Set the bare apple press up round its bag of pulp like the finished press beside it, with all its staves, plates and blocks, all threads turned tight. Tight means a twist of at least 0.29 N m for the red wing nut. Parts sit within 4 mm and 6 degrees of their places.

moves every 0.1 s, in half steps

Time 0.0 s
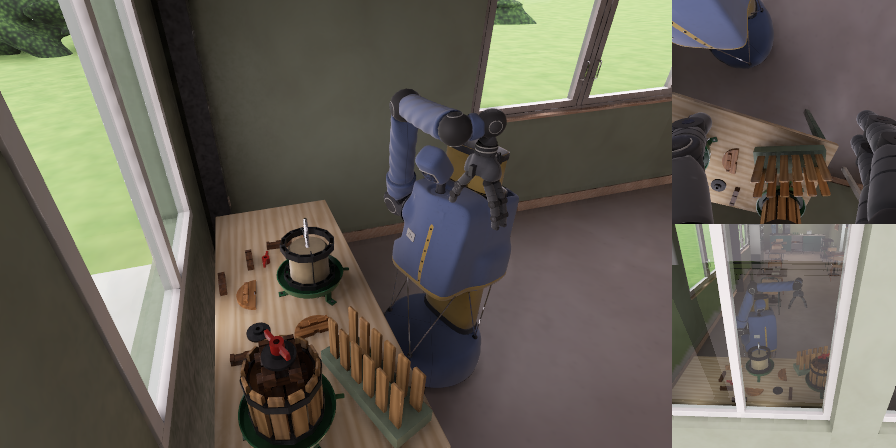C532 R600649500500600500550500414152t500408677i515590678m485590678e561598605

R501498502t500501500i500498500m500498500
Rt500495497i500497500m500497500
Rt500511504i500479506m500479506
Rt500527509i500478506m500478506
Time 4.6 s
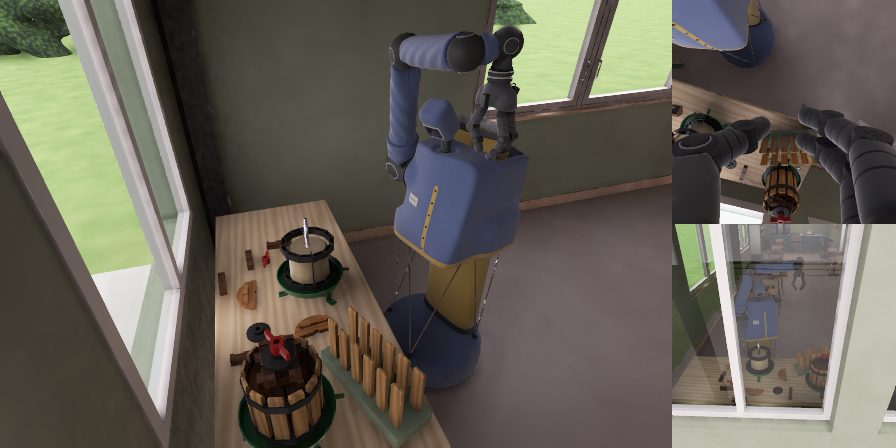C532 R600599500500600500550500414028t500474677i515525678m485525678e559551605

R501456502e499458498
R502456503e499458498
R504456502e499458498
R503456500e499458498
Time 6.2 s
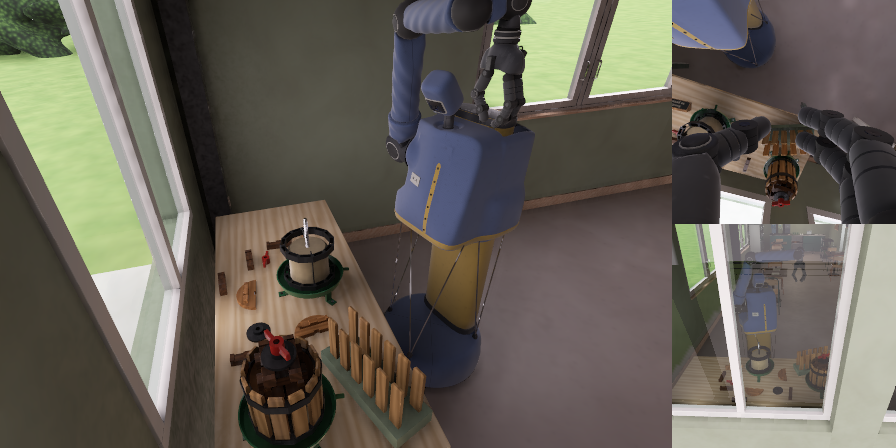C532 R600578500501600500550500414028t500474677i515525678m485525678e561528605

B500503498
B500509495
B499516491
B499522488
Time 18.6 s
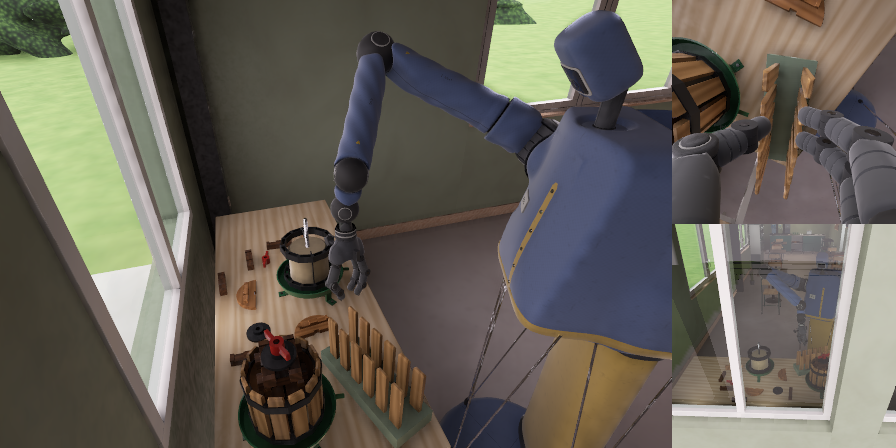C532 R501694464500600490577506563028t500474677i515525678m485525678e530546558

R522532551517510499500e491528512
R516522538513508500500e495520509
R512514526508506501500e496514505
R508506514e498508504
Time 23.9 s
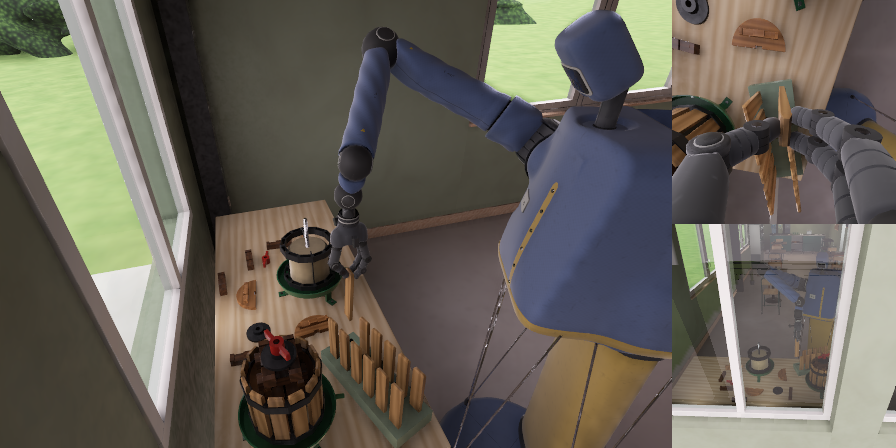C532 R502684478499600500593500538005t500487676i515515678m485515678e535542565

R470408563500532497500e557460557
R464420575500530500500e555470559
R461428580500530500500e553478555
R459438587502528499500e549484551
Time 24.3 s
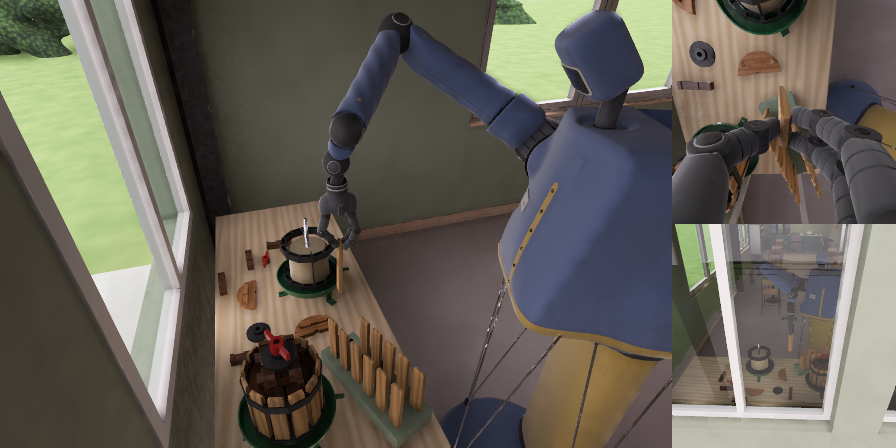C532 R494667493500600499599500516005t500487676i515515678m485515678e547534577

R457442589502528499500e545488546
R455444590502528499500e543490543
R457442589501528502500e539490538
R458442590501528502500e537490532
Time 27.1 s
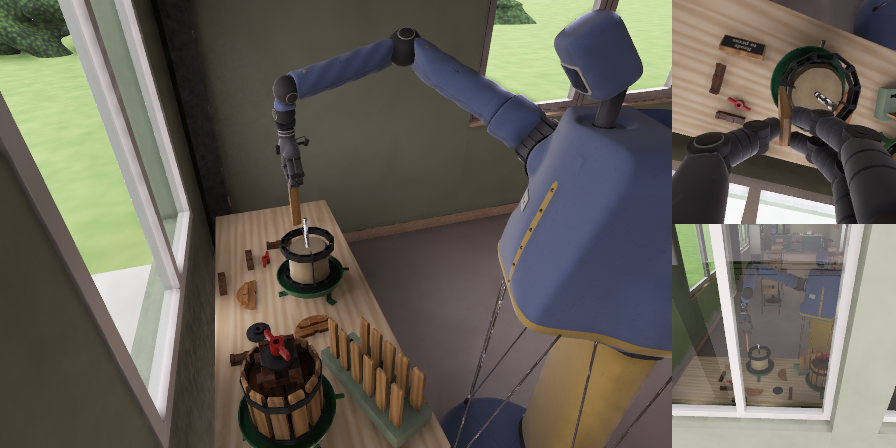C532 R452660577501600498549498413005t500487676i515515678m485515678e557548599

R500536487
R504524495
R503506498
hold
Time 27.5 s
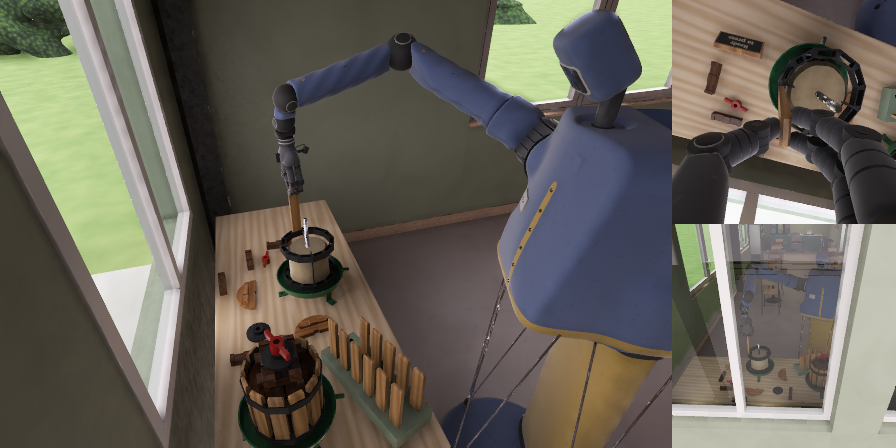C532 R451665576501600498549498413005t500487676i515515678m485515678e556551599

hold
hold
hold
R501540502497498500500
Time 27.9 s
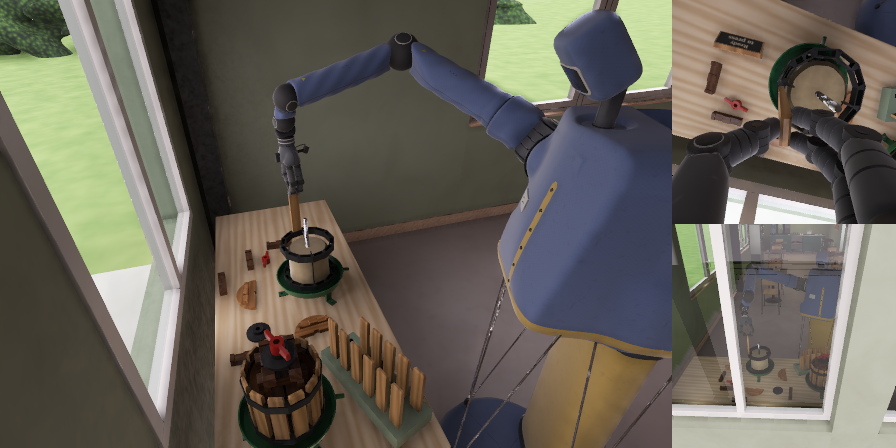C532 R451666576501600498549498413005t500487676i515515678m485515678e556551599

R500582507494496499500
R502606506e483586523
R501598502
R503586498
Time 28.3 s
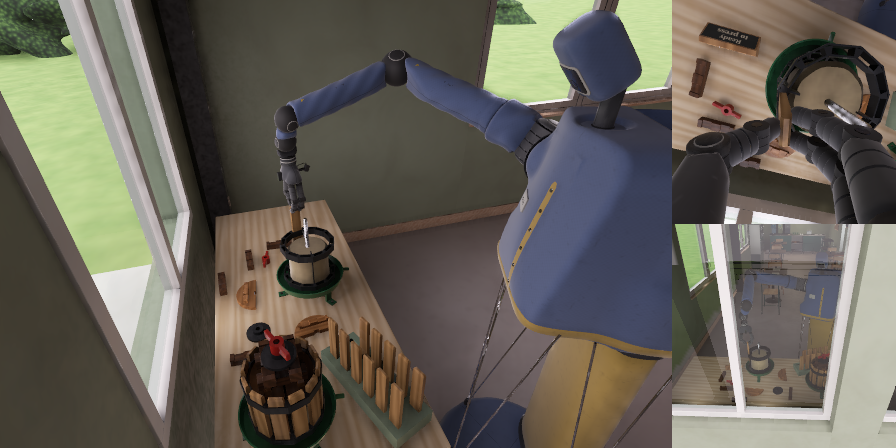C532 R451687577502600495550495414005t500487676i515515678m485515678e553564603

R502568496
R504540495500500503500
R503512498
hold
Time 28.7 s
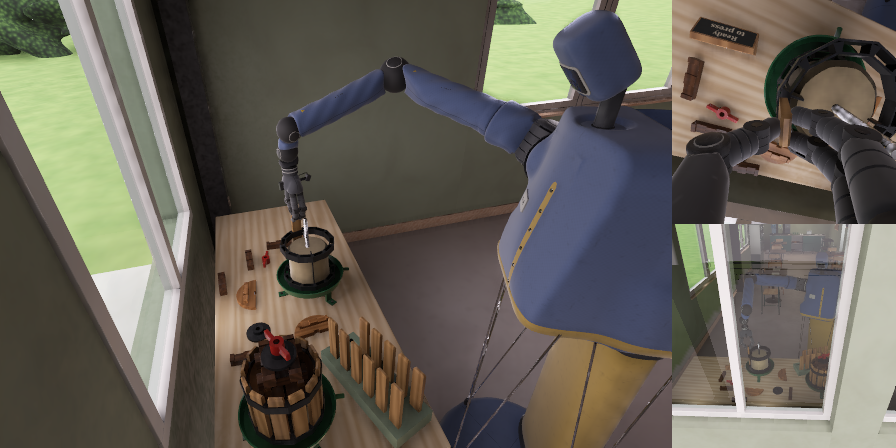C532 R451695577501600495550495414005t500487676i515515678m485515678e552570604

Rt500525487
hold
hold
R502508496
R503522498
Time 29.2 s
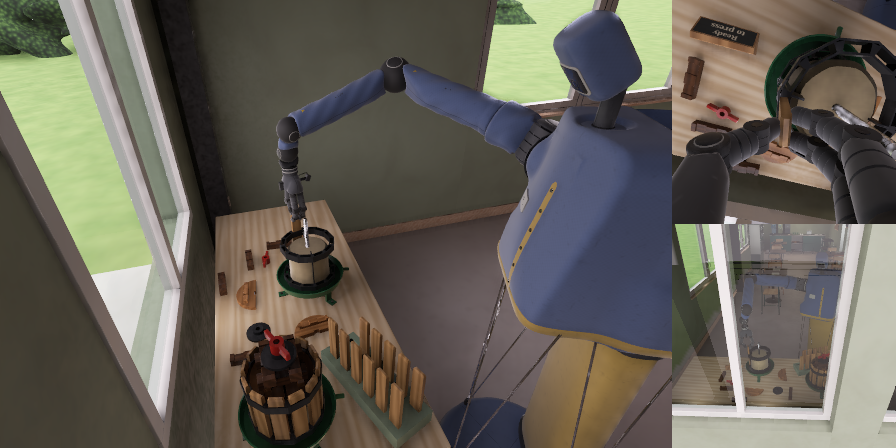C532 R451695577501600495551495414005t500487676i515515678m485515678e551570604

R502536499e488540501
R502542499e488552504
R503544498e491550505
R502538496
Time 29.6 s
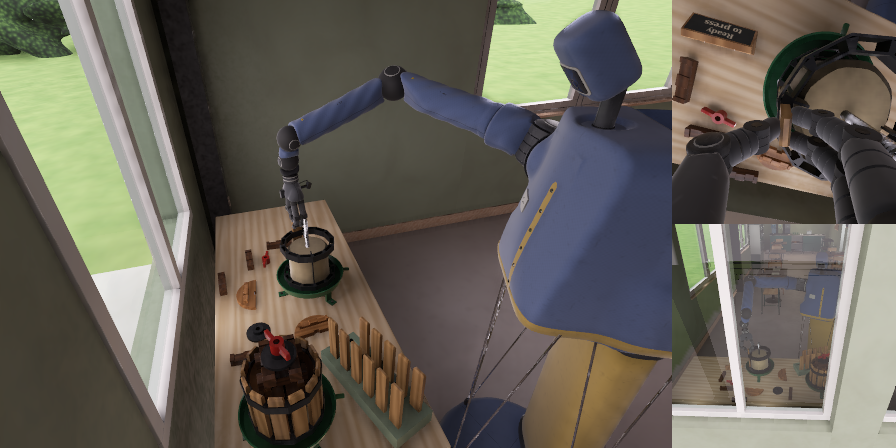C532 R451704577501600495550495414005t500487676i515515678m485515678e550578605

R502522496
hold
hold
R503496498t500519491i500483493m500483493
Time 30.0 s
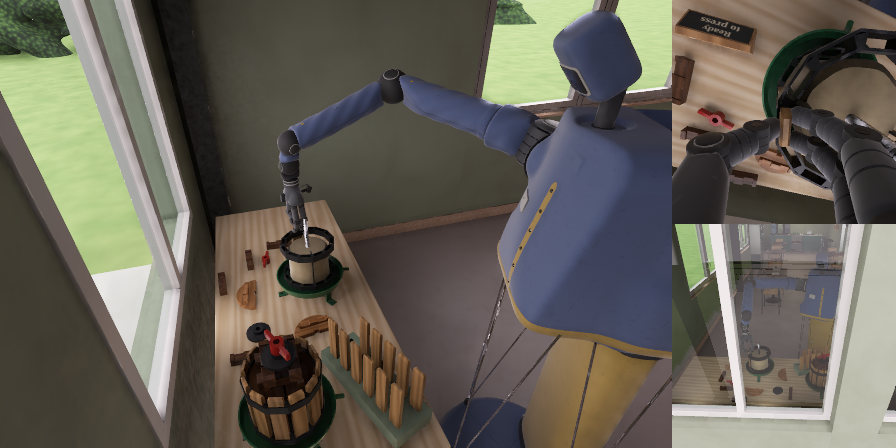C532 R451707577501600495550495414005t500487676i515515678m485515678e550580605

R502494499t500507497i500494498m500494498
Rt500499500i500501500m500501500
Rt500498500i500502500m500502500
R502492496t500497500i500503500m500503500
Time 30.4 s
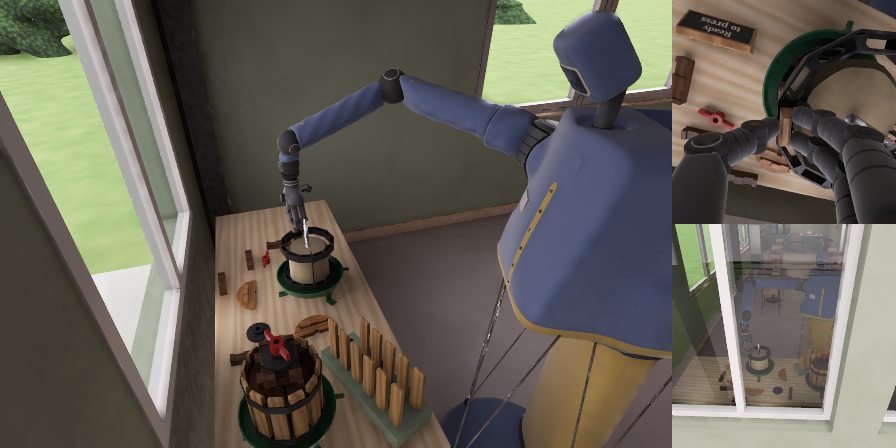C532 R451707577501600495550495414011t500484676i515517678m485517678e550580606

R503488498t500497500i500503500m500504500
R503470498t500492500i500506500m500506500
R502448496500498500500i500504500
R503418490500486500500i500503500
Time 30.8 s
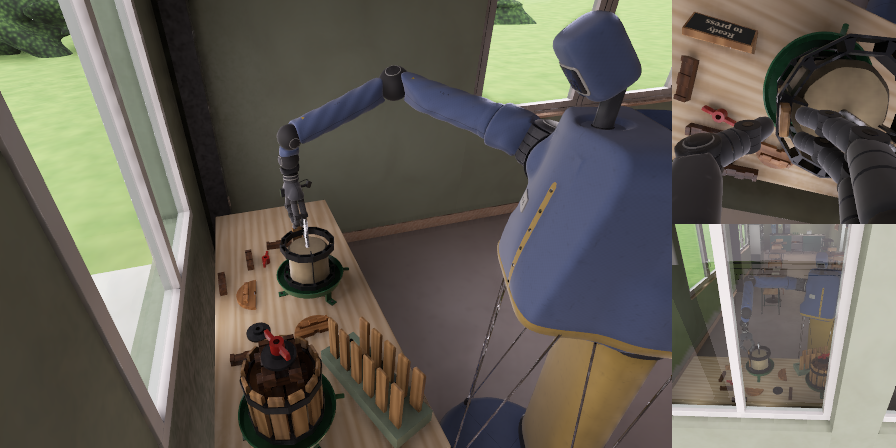C532 R451700577501600495552495415023t500477676i515522678m485523678e551577606

R505398484500472500500m500501500
R511396469501464502500e507438487
R516408452501462502500e505442484
R522428433500460500500e501452482
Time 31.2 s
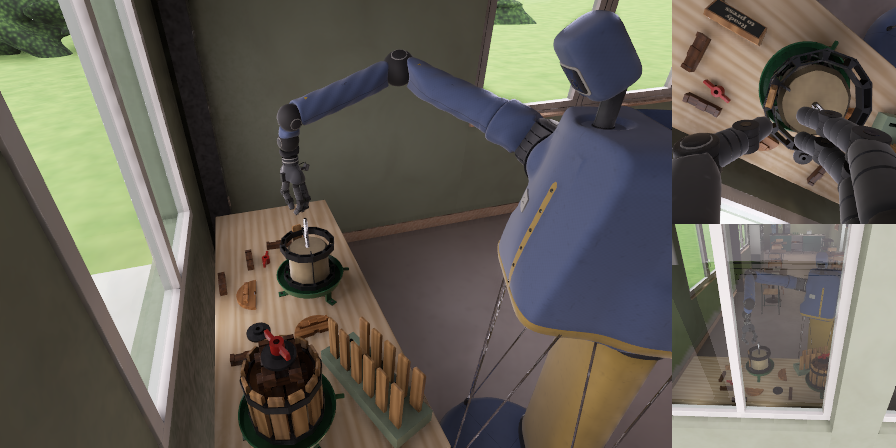C532 R454680570500600496572497430025t500476676i515523678m485523678e554565605

R525450421500460500500e495466481
R530474404500462500500e490476480
R534490396500464500500
R536504389500466500500
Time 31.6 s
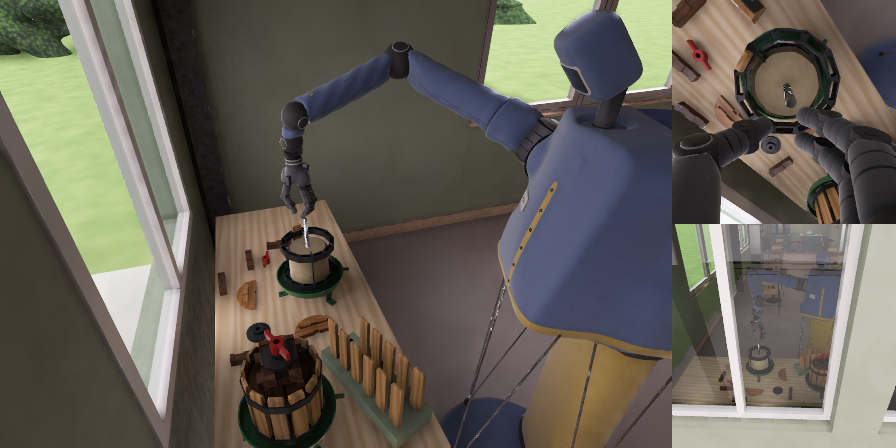C532 R460676551501600497588498453025t500476676i515523678m485523678e553558601

R535512388501468502500
R536516389501470502500e472500471
R536516389500470500500e469500466
R536516389500468500500e466500463
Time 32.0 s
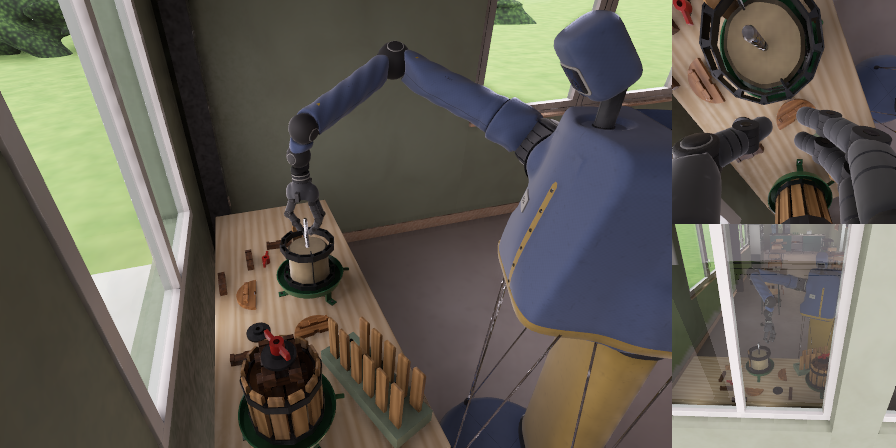C532 R467680528501600498596499473025t500476676i515523678m485523678e548557594

R534516390498468501500e465504461
R536516389498470501500e464504457
R536516389500470500500e459506450
R534516390500470500500e459504446
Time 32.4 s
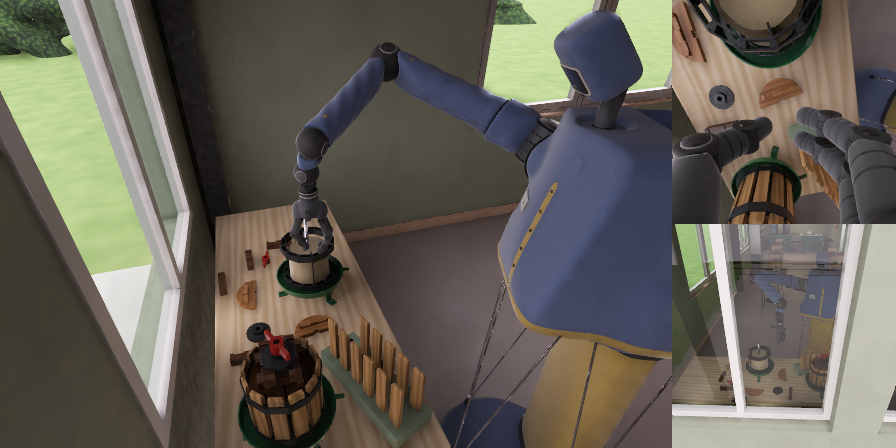C532 R474684505500600499600500495025t500476676i515523678m485523678e540556585

R534516390500470500500e458504442
R534516390500470500500e458506439
R536518389500468500500e457508435
R536522392500468500500e456510430
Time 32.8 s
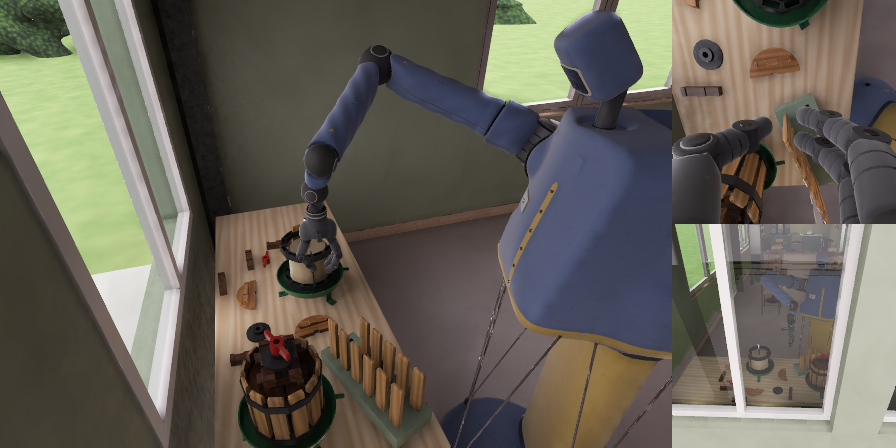C532 R481688483500600500598500518025t500476676i515523678m485523678e531556571

R535528395500466500500e457514427
R531544403500464500500e457526427
R527564414500462500500e456540430
R520584434498462501500e460554445
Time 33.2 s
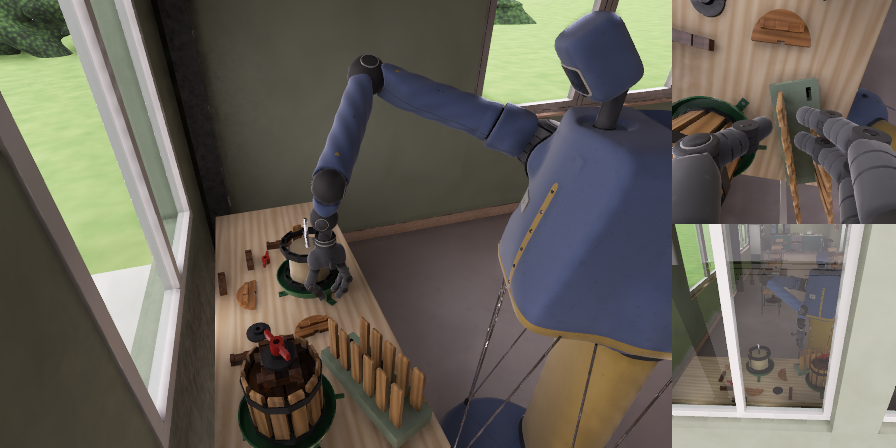C532 R487699464501600500590499543025t500476676i515523678m485523678e522560554

R514592456498464501500e466558456
R510584477498474501500
R505560491498484501500
R503530498498492501500
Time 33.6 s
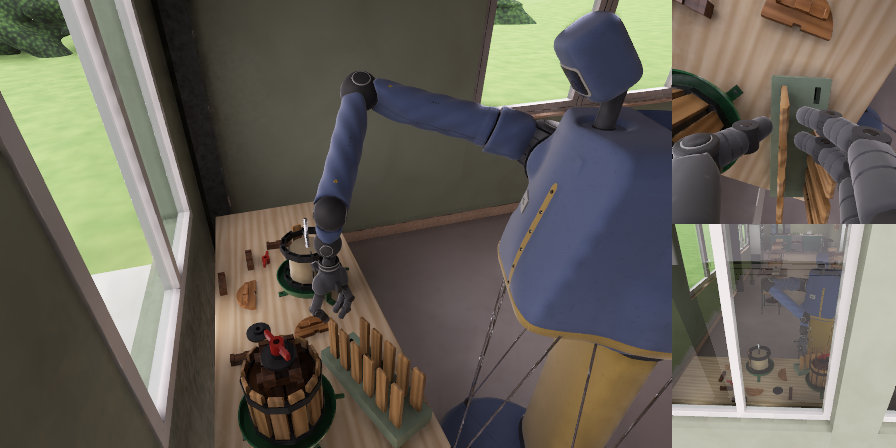C532 R488715460500600500582500558025t500476676i515523678m485523678e517570547

hold
R502498499
hold
R500500497t500504500i500496500m500496500
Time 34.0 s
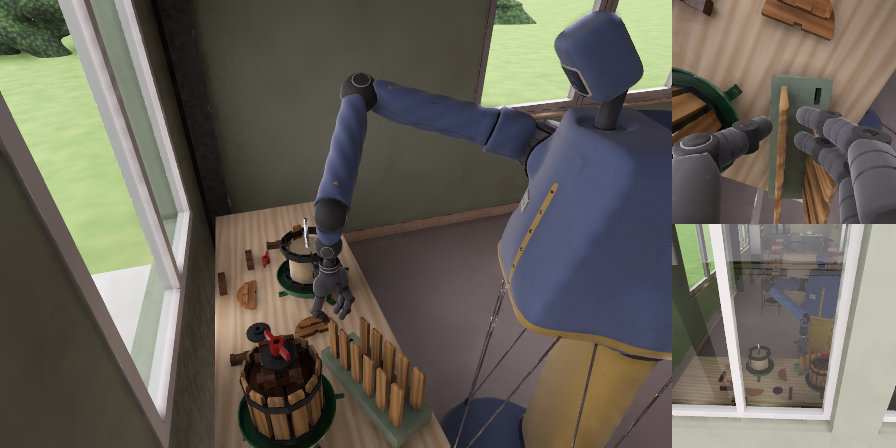C532 R488715460500600500582500558025t500476676i515523678m485523678e517571548

R500510497i500495500m500495500
R500524497t500505500i500495500m500495500
R500530497t500505500i500495500m500495500
R500528497t500504500i500495500m500495500
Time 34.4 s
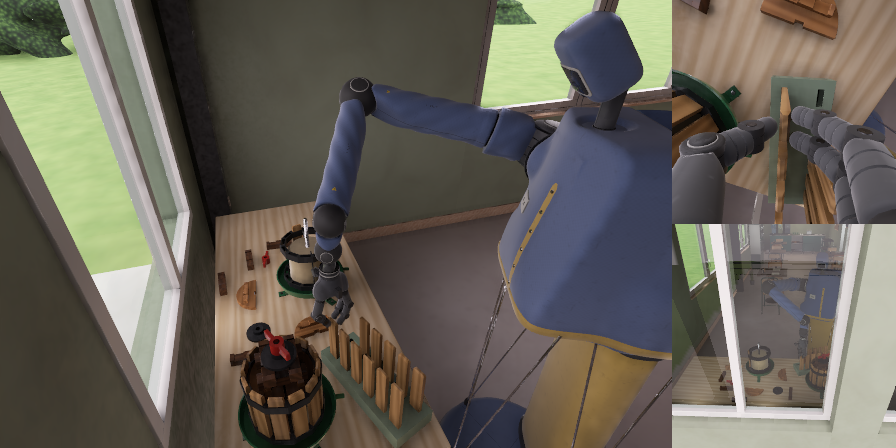C532 R488720460500600500582500558012t500482676i515517678m485517678e516575547

R503518498501498502500t500504500i500495500m500495500
Rt500502500i500494500m500495500
Rt500505498i500496498m500496498
R502498499t500516493i500489495m500489495
Rt500525487i500482491m500482491
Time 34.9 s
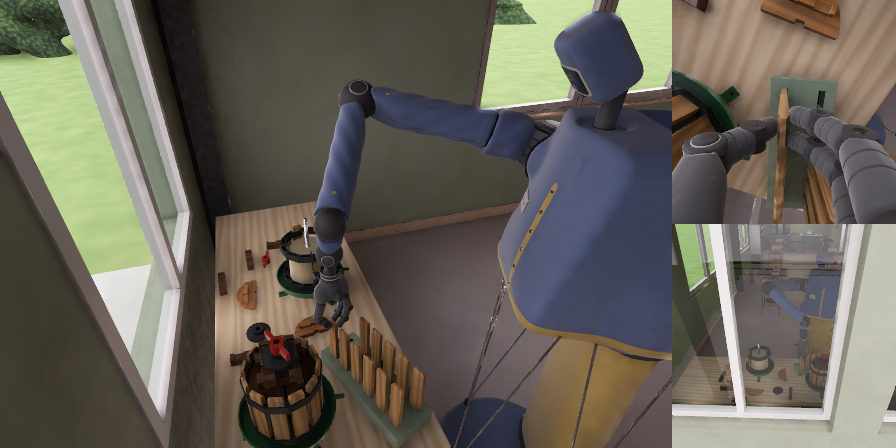C532 R488722460500600500581500559007t500484676i515514678m485514678e515576546

Rt500527485i500479490m500480490
Rt500527486i500479490m500479490
R500494497
R500474497
R503450498500502500500e509466505
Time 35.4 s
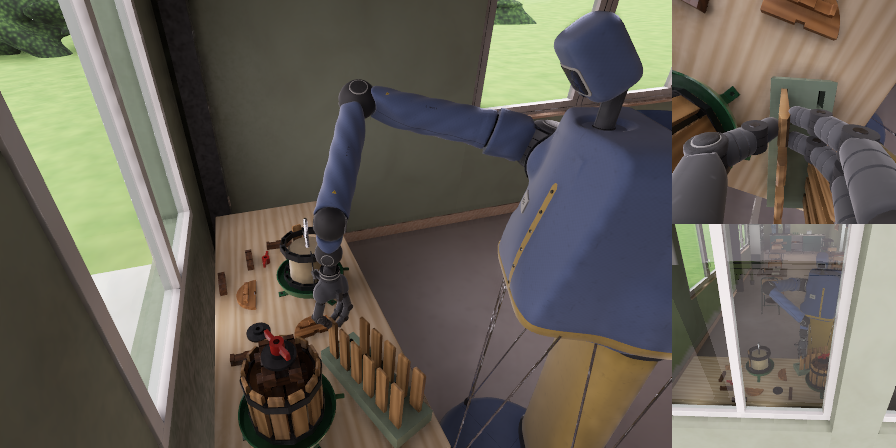C532 R488721460500600500581500559006t500485676i515513678m485513677e515575547

R502420499500504500500e516446511
R500398500500508500500e522436516
R496386508500516500500e528438526
R491390522500522500500e533440533
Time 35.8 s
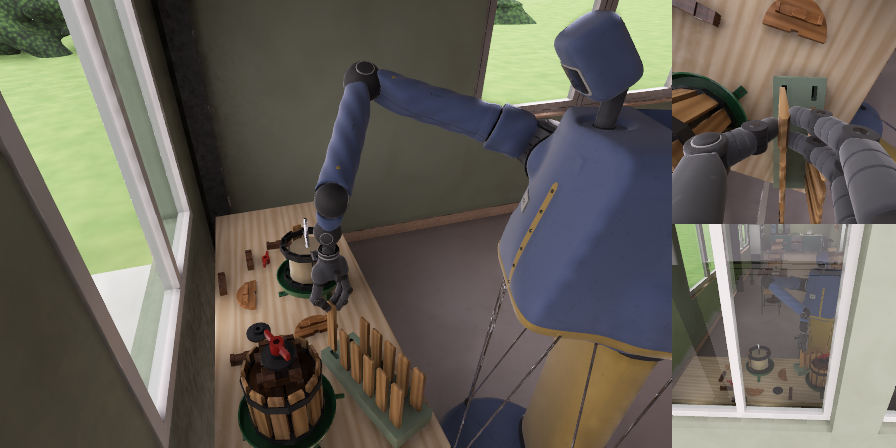C532 R488702461499600500585501553006t500485676i515513678m485513677e520562550

R483398541500526497500e537446545
R477408555500526497500e539454551
R472424572500526497500e539466558
R467434581500526500500e539476561
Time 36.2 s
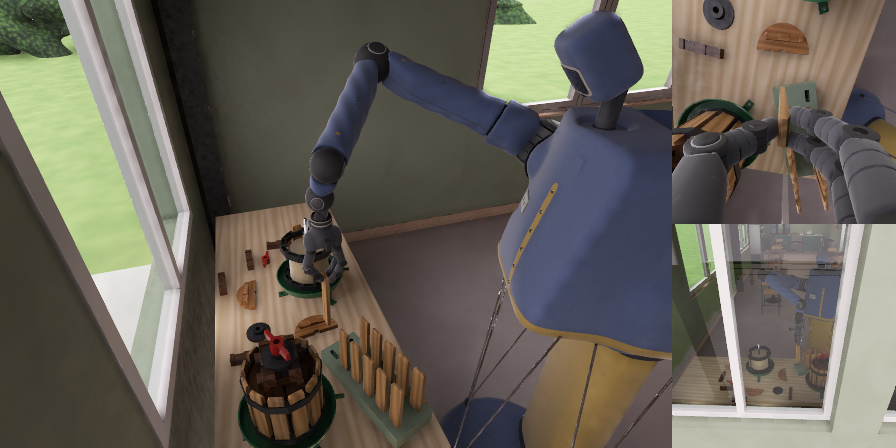C532 R483683472500600499593500537005t500485676i515513678m485513677e528551561

R464446591502524499500e538482559
R461452593502522499500e537486555
R462456595502522499500e536488550
R461456593500524500500e535490549
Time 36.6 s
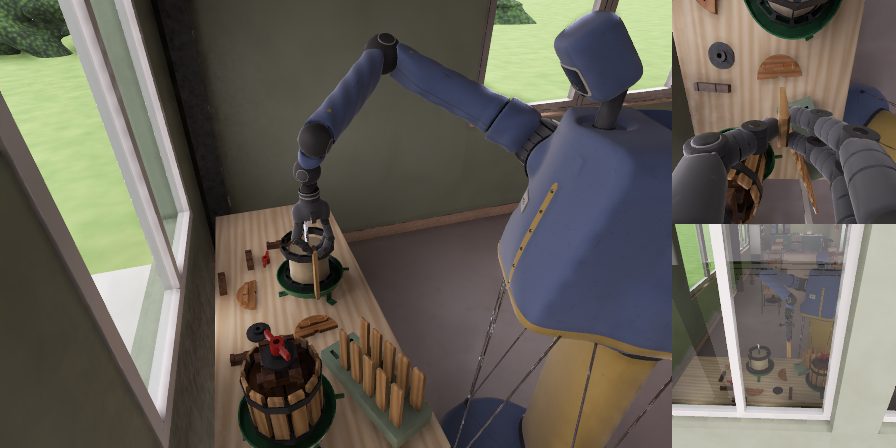C532 R475673492501600499598499520005t500485676i515513678m485513677e537548573

R462456592500524500500e533490543
R462456595502522499500
R462456595502522499500
R461456593502522499500
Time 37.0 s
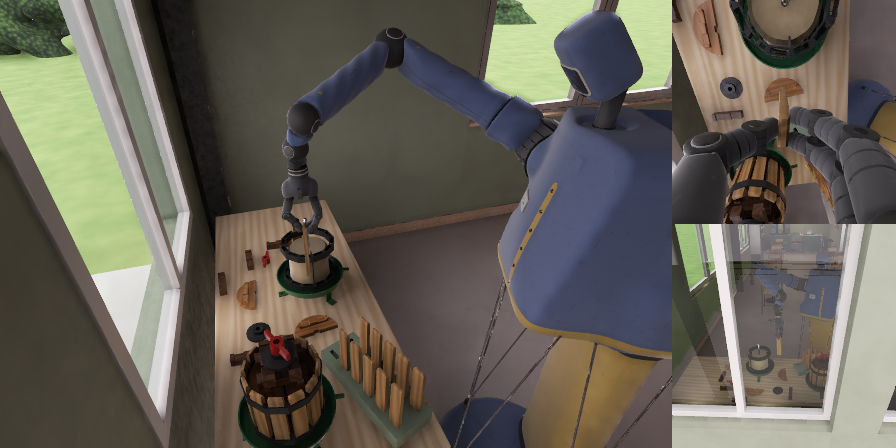C532 R466664512501600498600499504005t500485676i515513678m485513677e544545582

R461456593502522499500
R462454592503522500500e518490517
R462454595503524500500e517488512
R462454592503524500500e512492509
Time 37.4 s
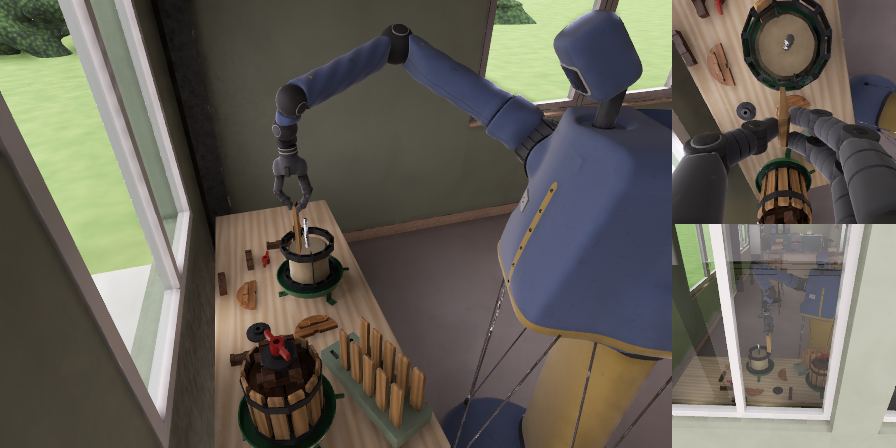C532 R458655532502600498599498487005t500485676i515513678m485513677e549543587

R462456595502524499500e506498505
R461456593502522499500e503498500
R460458596503522500500e496500495
R462466592503524500500e492490483
